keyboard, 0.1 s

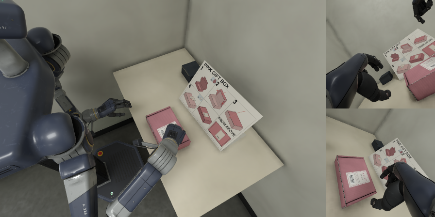R 26 692 280, 6 99 16, 32 -17 93, 39, tips 15 9 124, 15 84 125, 7 43 74, -9 40 66, -21 39 59. L -207 768 469, 73 61 32, -56 80 -24, 60, tips 15 -9 125, 24 -84 125, 7 -84 125, -10 -40 66, -21 -39 59. Base. Camera 1779, -1 85 53, 100 1 0

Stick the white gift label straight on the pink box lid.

esc
